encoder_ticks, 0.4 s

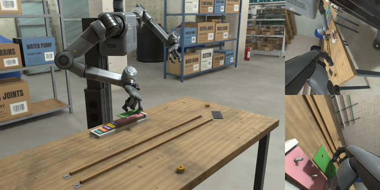R joints -52 33 -21 133 -42 -84 64, 206 -403 75, -30 -46 -84, 77 -63 8, 27, tips 17 17 108, 27 75 109, 6 45 64, -14 43 57. L joints 78 117 -121 120 -18 48 19, 385 301 218, 47 -26 -84, 35 93 -9, 36, tips 17 -10 113, 27 -82 114, 6 -44 74, -13 -40 66. Torso joints 800. Base. Camera 531 -1569 525, -21 94 -28, 98 21 -2
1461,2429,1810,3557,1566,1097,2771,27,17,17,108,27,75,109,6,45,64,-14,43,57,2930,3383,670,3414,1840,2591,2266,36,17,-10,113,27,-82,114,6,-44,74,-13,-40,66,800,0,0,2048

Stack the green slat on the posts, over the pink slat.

1468,2419,1769,3555,1535,1073,2786,11,20,32,104,26,61,103,6,45,64,-13,43,57,2930,3383,670,3413,1840,2591,2266,37,17,-10,113,27,-82,114,6,-44,75,-13,-41,66,800,0,0,2048
